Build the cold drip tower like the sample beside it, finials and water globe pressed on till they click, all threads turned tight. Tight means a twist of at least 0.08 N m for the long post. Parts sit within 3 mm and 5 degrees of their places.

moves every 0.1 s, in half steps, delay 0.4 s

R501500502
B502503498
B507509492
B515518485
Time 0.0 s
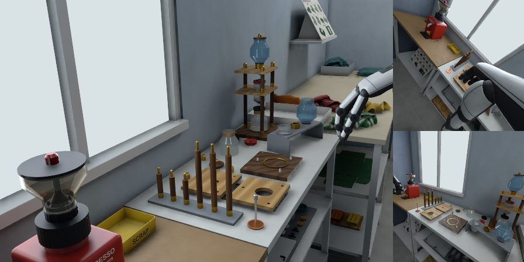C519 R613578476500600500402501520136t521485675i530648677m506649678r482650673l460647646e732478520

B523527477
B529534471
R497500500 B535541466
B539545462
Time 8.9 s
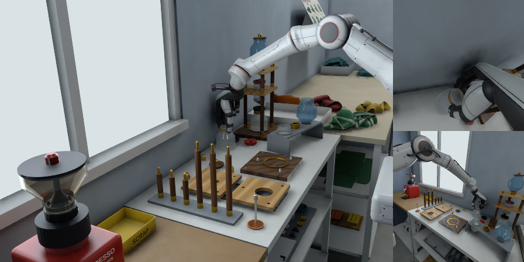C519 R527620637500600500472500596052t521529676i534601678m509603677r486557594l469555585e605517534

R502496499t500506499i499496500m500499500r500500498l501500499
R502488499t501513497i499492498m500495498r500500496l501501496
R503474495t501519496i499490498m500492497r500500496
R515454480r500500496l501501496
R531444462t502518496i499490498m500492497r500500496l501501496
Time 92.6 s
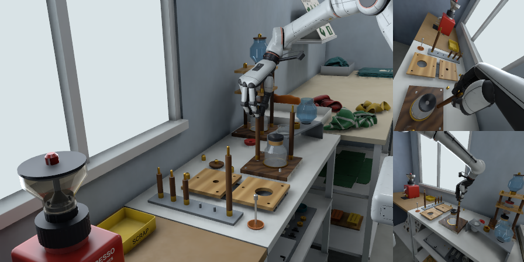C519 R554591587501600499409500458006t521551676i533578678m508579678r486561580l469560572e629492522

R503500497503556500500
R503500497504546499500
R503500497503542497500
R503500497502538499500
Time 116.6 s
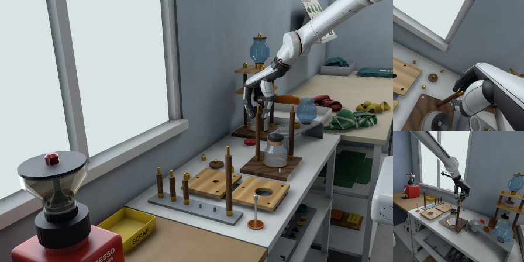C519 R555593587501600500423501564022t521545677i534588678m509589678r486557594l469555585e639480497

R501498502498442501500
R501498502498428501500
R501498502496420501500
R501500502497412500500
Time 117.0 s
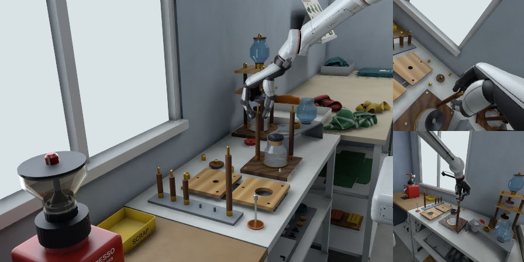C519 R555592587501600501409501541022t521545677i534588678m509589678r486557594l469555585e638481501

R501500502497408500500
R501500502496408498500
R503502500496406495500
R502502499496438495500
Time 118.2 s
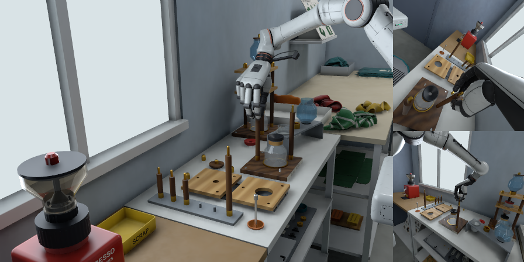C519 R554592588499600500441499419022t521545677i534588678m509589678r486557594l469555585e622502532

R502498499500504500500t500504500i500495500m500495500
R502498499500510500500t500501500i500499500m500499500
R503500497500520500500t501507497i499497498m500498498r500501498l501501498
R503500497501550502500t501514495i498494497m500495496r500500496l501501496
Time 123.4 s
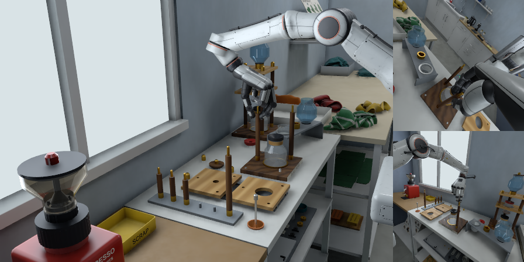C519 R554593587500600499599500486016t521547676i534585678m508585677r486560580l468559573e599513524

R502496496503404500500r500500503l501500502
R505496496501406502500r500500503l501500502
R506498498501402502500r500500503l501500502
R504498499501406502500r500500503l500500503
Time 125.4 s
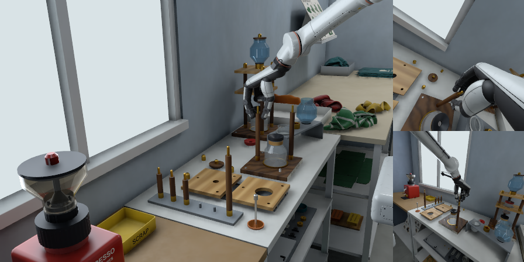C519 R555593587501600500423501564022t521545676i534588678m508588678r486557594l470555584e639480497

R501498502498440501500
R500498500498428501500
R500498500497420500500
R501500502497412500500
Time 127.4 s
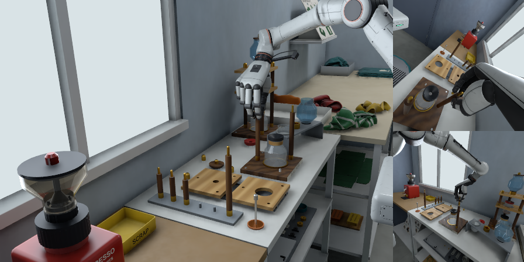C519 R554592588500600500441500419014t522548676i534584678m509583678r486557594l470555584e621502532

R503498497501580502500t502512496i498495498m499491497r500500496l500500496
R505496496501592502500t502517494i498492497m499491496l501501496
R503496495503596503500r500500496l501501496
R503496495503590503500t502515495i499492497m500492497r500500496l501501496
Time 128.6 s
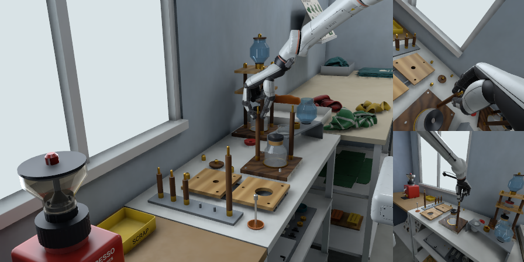C519 R555593587500600499409500541007t521552676i534581677m509580678r486558584l470558575e638482504

R500496497502532499500
R500496497502530499500
R500496497502528499500
R500496497502530499500
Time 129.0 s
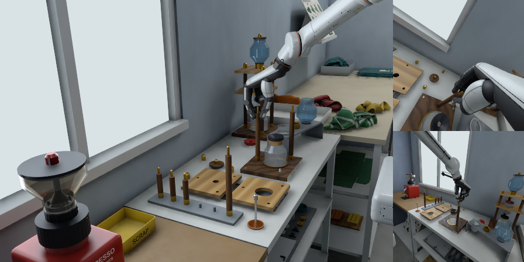C519 R555593587499600499425500566006t521553676i534581677m509580678r486559581l469559573e639480498

R500496497500532500500
R500496497500536500500
R500496497502542499500
R500496497502552499500
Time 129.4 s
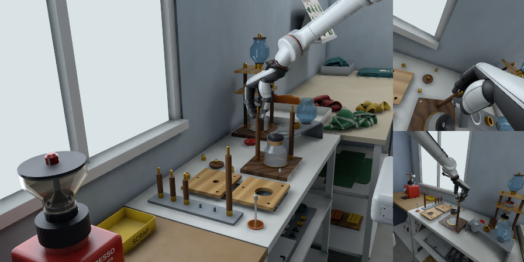C519 R555593587500600500442500582006t521552676i534581677m509580678r486560579l469560572e639479495

R500496500502562499500
R500496500500570497500
R500496500499584498500
R500496500499594498500
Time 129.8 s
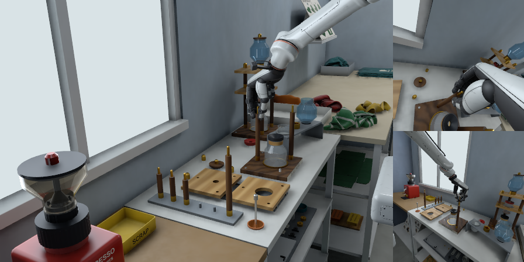C519 R555593587499600500469500595006t521553676i534581677m509580678r486560579l469560572e637479494

R500496500500596497500
R500496500500598497500
R500496500499596498500
R501496502499594498500
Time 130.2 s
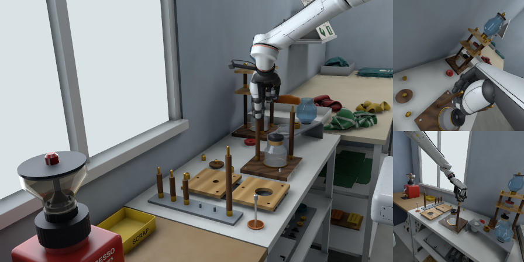C519 R554593587499600499526501596006t522552676i534581677m509579678r486560579l469560572e628482498

R501496502499596498500
R501496502497600500500
R503496503497602500500
R503496503498600501500
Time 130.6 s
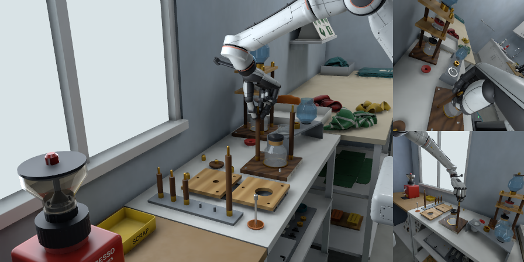C519 R554593587499600501585500553007t521552676i534581677m509579678r486560579l469560572e611493507

R501496502498572501500
R503496500498534501500
hold
hold
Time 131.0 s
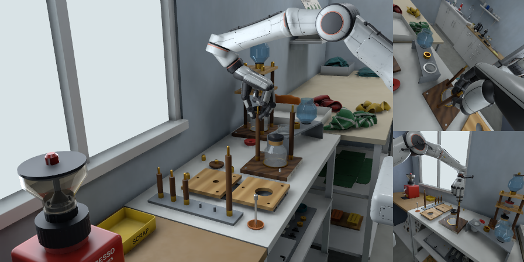C519 R553593587500600501598500481007t521552676i534581677m509579678r486560579l469560572e599509521

Rt503515495m499494497r499501500
Rt501507498i499496499m500497499r500501500
R503496500500502500500t500499500i500501500m501500500r500499500
Rm500501500r500499500
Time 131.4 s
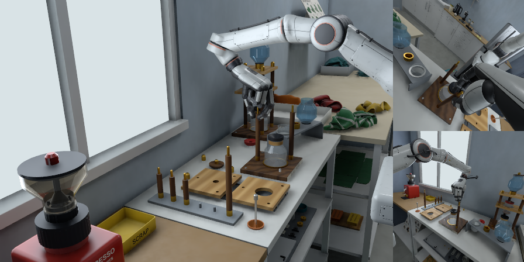C519 R553593587500600500591500458006t521552676i534581677m509579678r486560579l469560572e598517528

R504496499500498500500t500499500i500502500m500502500
R503496497500488500500t500498500i500502500m500502500
R502498499500476500500t500497500i500504500m500503500
R500498497500448500500t501495500i500504500m500507499r500498503l500500503
R502498496500420500500t501497500m500507499r500498509l501497507
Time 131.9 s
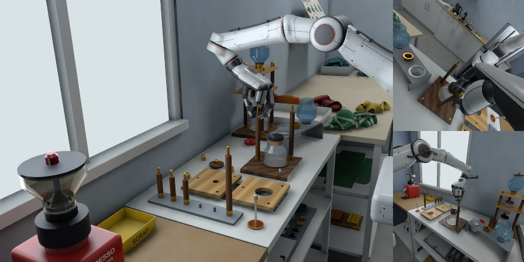C519 R553593587500600500590500457010t521550676i534582677m509581678r486560580l469560572e598517528

R502496493503406500500i500502501m500504500r500499507l501498505
R502496496503402500500r500499504l501497507
R502496496502400499500r500500503l501499505
R502496496502400499500i499500500m500499500l501498504
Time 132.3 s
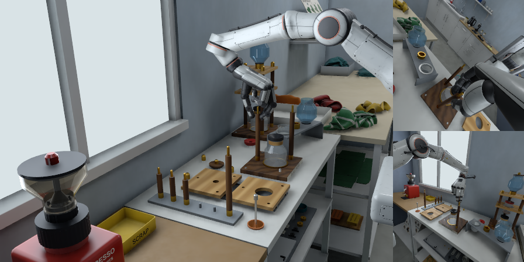C519 R554593587500600499599500486019t521545676i534586677m509586678r486558582l468559574e599513524

R503496495501404502500r500500503l501500503
R505498496501406502500r500500503
R504498499501404502500r500500503
R503496497501404502500r500500503
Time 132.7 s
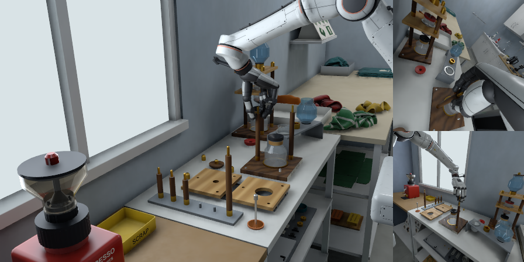C519 R554593587500600500587500549022t522545676i534588678m509589678r486557588l469556582e608496510

R506496498501410502500
R506498498501420502500r500500501
R504498499503434503500
R503496500501444504500
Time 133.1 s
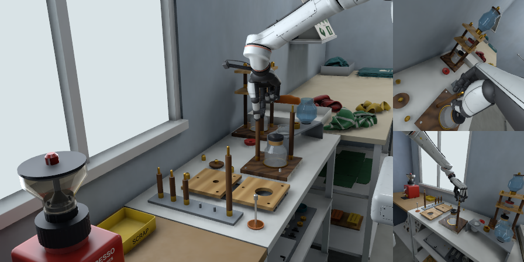C519 R554593587501600499522501597021t522545676i533588678m509588678r486557593l470556584e624484499

R503496500500456503500
R503496500501464502500
R503498500500468503500
R504498502498470501500
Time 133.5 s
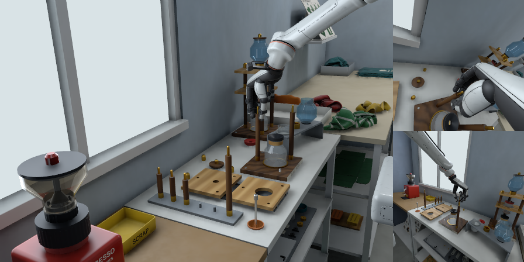C519 R554593586501600500465501594021t522545676i533588678m509588678r486557594l470556585e636480495

R504500502498472501500
R503500500498470501500
R503498500500468500500
R503496500501468502500
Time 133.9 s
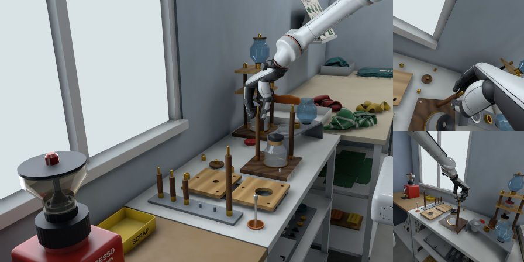C519 R554593586501600500440500580021t522545676i533588678m509588678r486557594l470556585e639479495

R500498500500466503500
R500498500498460501500
R500500500497454500500
R501498502498448501500
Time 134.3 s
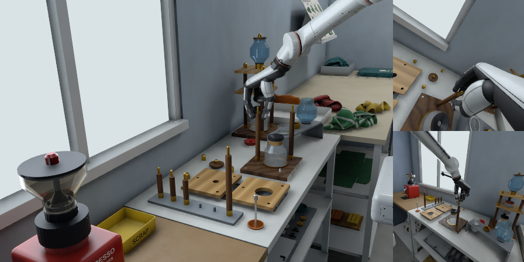C519 R555593587501600501423501564021t522545676i533588678m509588678r486557594l470556585e639480497

R503498500498440501500
R503498500497428500500
R501500502497416500500
R501500502497412500500
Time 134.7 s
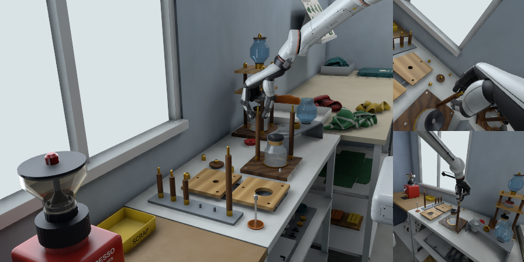C519 R554593587501600501409500540021t522545676i533588678m509588678r486557594l470556585e638481502

R502500499496408498500
R502500499496406498500
R501502502496410498500
R503502500496442495500
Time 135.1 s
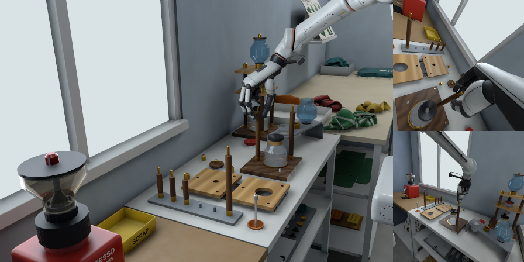C519 R554592587500600502402500478021t522545676i533588678m509588678r486557594l470556585e634486514

R502500499496478495500
hold
hold
Ri500498500m500498500
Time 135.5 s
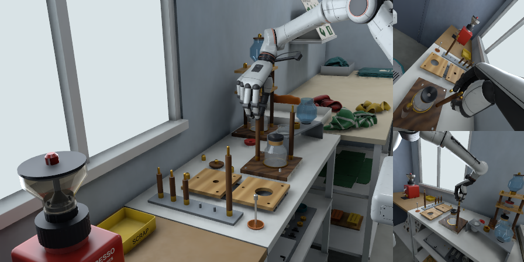C519 R554592588498600501438500422021t522545676i533588678m509588678r486557594l470556585e624499529

R502500499500498500500t500504500i500494500m500495500
Rm500495500
R502498496500502500500i500494500m500495500
R502498496500504500500t500503501i500499500m500495500
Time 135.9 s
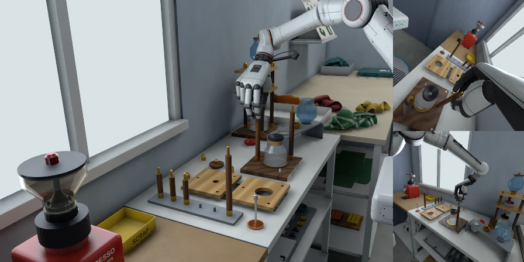C519 R554592588500600500441500419021t522545676i533588678m509588678r486557594l470556585e621502532

R502498499500506500500t500503501m500495500
R503498500500510500500t500501500m500500499
R504498499500520500500t500508497i499492498m499495497r500500498l500500499
R503498497500550500500t501518493i498487496m499491495r500500496l500500496
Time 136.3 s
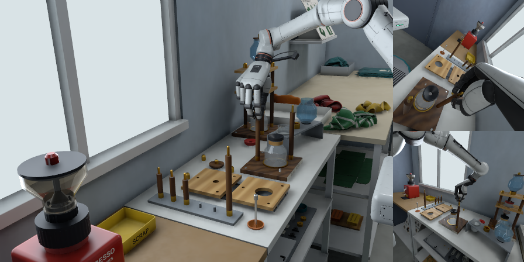C519 R554593587500600500441500419012t522549676i534582679m509582678r486557594l470556585e621502532

R503498497501580502500t502524491i497485495m499486494r500500496l501500496
R505496496501594502500t503523491m499488495r500500496l501501496
R505496496503598500500t504523492i497486495r500500496l501501496
R503496497504592502500r500500496
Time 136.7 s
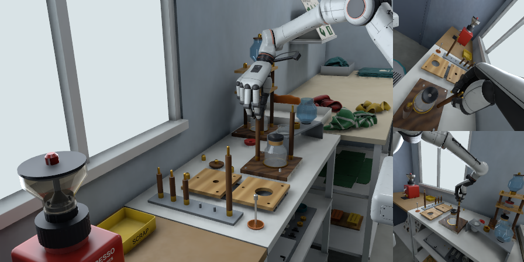C519 R554593588500600499431500428008t521551676i534581678m509581678r486557593l470556584e623500531

R502496496504582502500r500501496l500501497
R502496496504574502500r500501496l500501497
R502496496504560502500
R502496496503552500500r499501496l500501497
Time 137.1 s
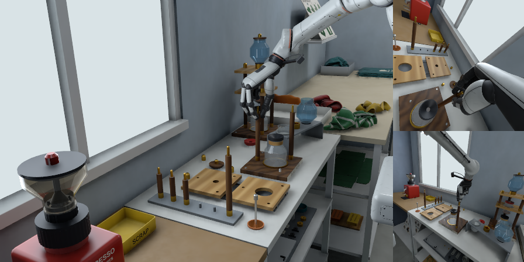C519 R554593587501600498401501490005t521552676i534580678m508579677r486557587l470557578e632488517

R503498497503546500500
R503498497504540499500
R502496496503536497500r500502499l500501499
R500498497502532499500
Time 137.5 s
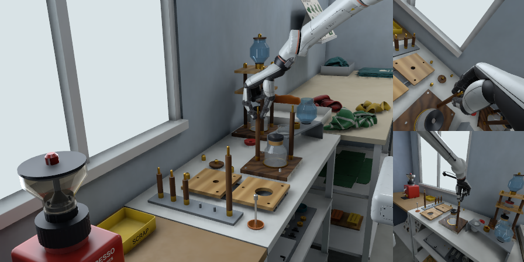C519 R554593587500600499409500541005t521553676i534580678m508578677r486558583l470558575e638482503

R502498499502532499500
R503496497502530499500i496485494m500491496r499502499
R500498497502530499500
R502498499500530500500
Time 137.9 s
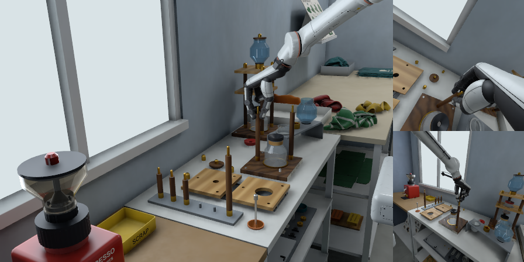C519 R555593587500600499425500566004t521553676i534580678m508578677r486559580l469559573e639480498

R503498497500532500500
R502498499500538500500
R502498499500542497500
R500498497500552497500
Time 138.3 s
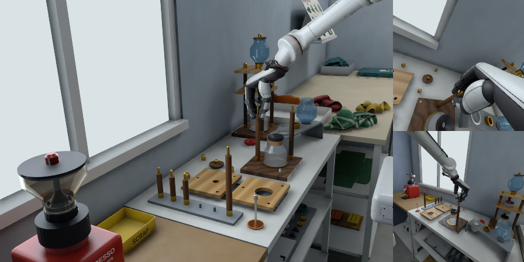C519 R554593587500600500442500582004t521553676i534580678m508578677r485561580l469560573e639479495

R502496499502564499500
R502496499500574500500
R500496500499584498500
R500496500499590498500
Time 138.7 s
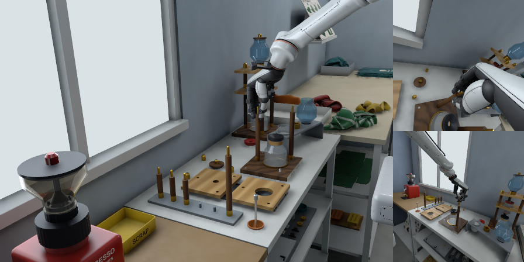C519 R554593587500600500469500595004t521553676i534580678m508578677r485561580l469560572e637479495

R500496500499594498500
R501496502499594498500
R501496502499594498500
R501496502497596500500
